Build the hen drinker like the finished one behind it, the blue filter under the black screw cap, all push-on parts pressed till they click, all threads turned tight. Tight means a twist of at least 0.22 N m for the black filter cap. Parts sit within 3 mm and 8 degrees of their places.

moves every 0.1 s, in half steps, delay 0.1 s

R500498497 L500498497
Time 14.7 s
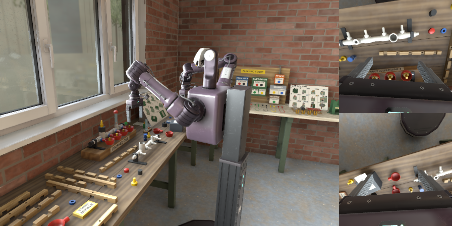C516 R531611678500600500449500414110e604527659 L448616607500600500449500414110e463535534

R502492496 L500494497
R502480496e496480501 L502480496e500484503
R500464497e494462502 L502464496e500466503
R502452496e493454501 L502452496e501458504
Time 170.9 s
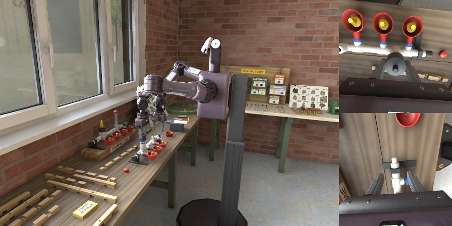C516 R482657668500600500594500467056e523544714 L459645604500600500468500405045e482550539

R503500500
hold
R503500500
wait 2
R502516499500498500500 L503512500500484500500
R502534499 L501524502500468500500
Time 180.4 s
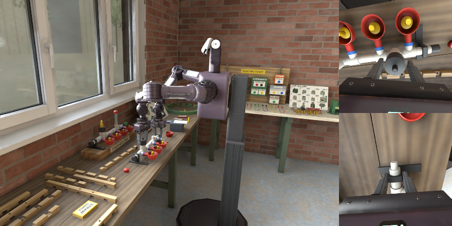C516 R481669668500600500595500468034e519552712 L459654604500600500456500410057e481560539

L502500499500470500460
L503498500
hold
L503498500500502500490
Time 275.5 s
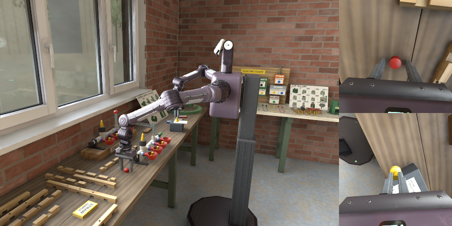C516 R518645713500600500417500556011e575551753 L441678556501600500405501533050e505570543

hold
L503498500501500502460
L503498500500500500466
L503498500500500500500
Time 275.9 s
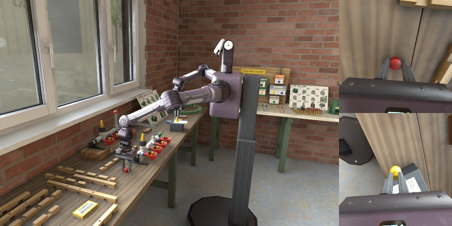C516 R518644713500600500417500556011e575551753 L441678556500600500405500533028e505570542

hold
hold
hold
L505468506
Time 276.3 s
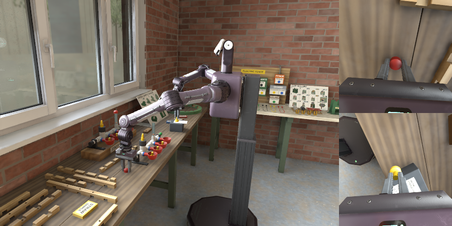C516 R518645713500600500417500556011e575551753 L441678556500600500405500533028e505570542

L508432516
L515406534
L521396553
L524390563e504452499
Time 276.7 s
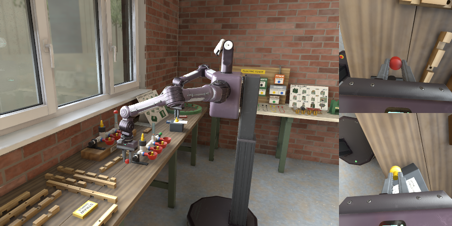C516 R518644712500600500417500556011e575551753 L443663561499600500405499533028e507564538

L525388568e502448506
L527388566
L529394572e496444524
L532408585e492436538
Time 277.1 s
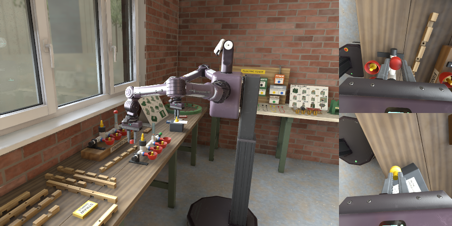C516 R518645713500600500417500556011e575551753 L449636578499600500405499533028e510549538

L536426600e490436550
L541452612e483452558
L544476619e478470565
L545494623e478474573
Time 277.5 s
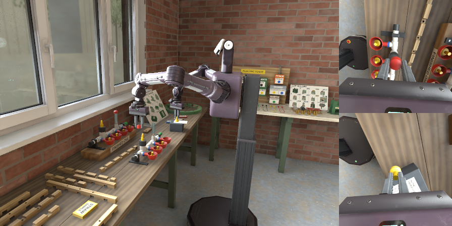C516 R518645713500600500417500556011e575551753 L458624602500600499405500532028e507538549

L544504622e476484580
L543510620e474498581
L544516619e475508586
L542518613e481510586
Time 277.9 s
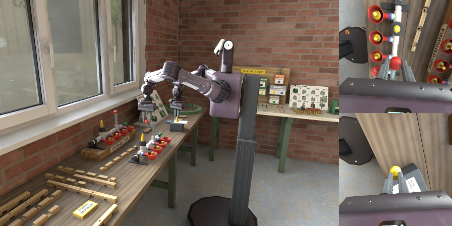C516 R518645713500600500417500556011e575551753 L468627629500600499405500533028e502536566

L539520600
L529516572
L520510546
L508504519
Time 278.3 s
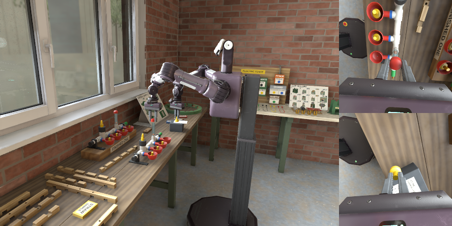C516 R518645713500600500417500556011e575551753 L474630646500600499405500533028e501538578

L503500503
hold
hold
hold
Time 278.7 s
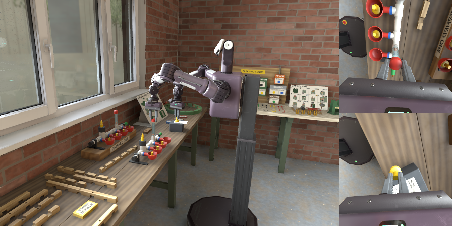C516 R518645713500600500417500556011e575551753 L474631647500600500405500533028e500539581

hold
L501500494
hold
L501500494
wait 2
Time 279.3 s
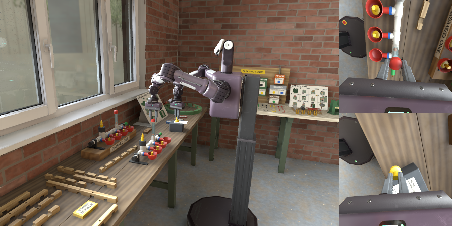C516 R518645713500600500417500556011e575551753 L474631647500600500405500533028e500539580

hold
L503500500488500505500e508486540
L503502500475500508500e517474580
L504502502469500510500
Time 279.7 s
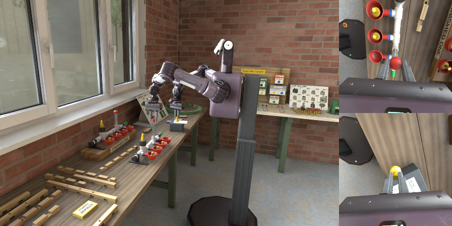C516 R518644713500600500417500556011e575551753 L474631647498600494406500533028e501538583

L504502502469500510500e524492592
L503502500475500508500e527494582
L502500499482500507500
L502506496491500505500
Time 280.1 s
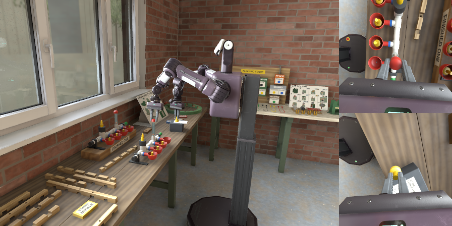C516 R518645713500600500417500556011e575551753 L474632648491596473405500533028e506534602

L502512496
L502510496
L501508494
L501506494
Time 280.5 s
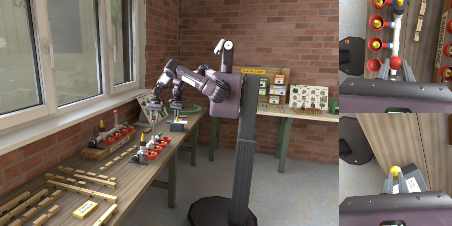C516 R518645713500600500417500556011e575551753 L474634647490595471405500533028e507535605

L501502492
L499502490507500499500
L498502488515500496500e489496462
L499500493524500491500
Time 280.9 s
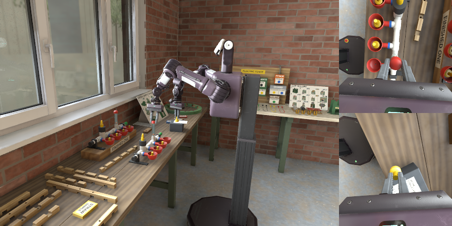C516 R518645713500600500417500556011e575551753 L474635647492597476406500533028e506535600

L499500493528500490500
L501500494529500491500
L502500496528500493500
L502500499516500494500
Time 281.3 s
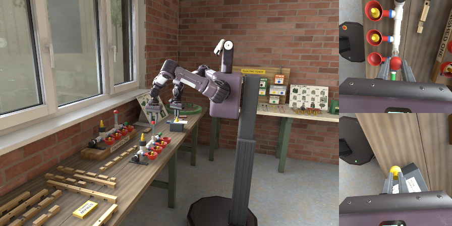C516 R518645713500600500417500556011e575551753 L474635647498600495405500533028e502536588

hold
hold
hold
L502510499
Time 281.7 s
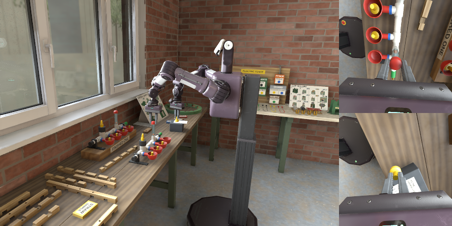C516 R518645713500600500417500556011e575551753 L474635647500600499405500533028e501537583

L503522497
hold
L502516496
hold
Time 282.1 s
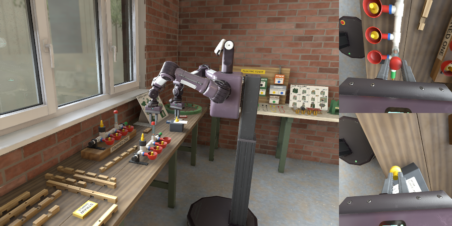C516 R518644713500600500417499556011e575551753 L474636647500600500405500533028e501537583

hold
hold
hold
L502508499
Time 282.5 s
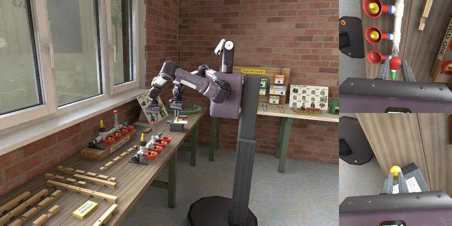C516 R518645713500600500417500556011e575551753 L474636647500600499405500533028e501538583

L502502499500500500517
L502500499
hold
hold
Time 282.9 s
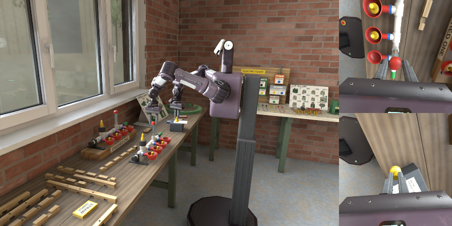C516 R518645713500600500417500556011e575551753 L474637647500600499405500533042e501537583

L503494497
L503474497
R501498492 L502458493
R492498465 L494464468
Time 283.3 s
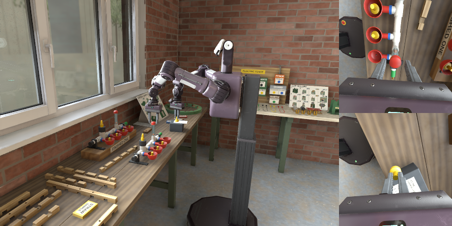C516 R518645713500600500417500556011e575551753 L474633647500600500406500533045e502536583

R481496433 L484476438
R471496399e421476446 L473480408
R464498379e409474428 L466480388
R465498373e409490419 L467486379
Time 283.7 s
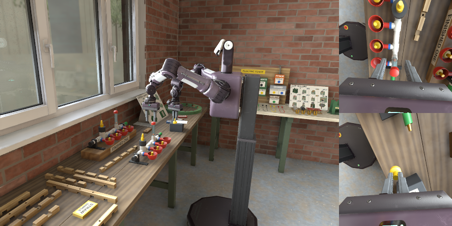C516 R513644696500600501417500556011e564549746 L469627632500600500405500533045e503533572

R465500373e416504414 L468492381
R466502375e423510408 L468500383
R466506378e432514403 L468508386500500500500e516522435
R469526391e442524405 L470514392e511532441
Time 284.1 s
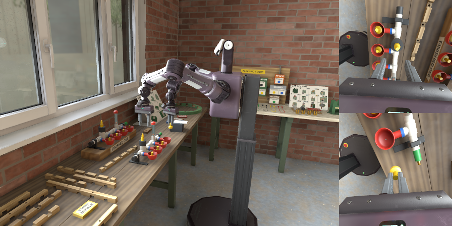C516 R503645665500600501417500556011e541549721 L460627602500600500406500533045e509534549

R474546410 L473518402
R484548440 L482516429
R493538470 L491510458
R499520493 L497502484
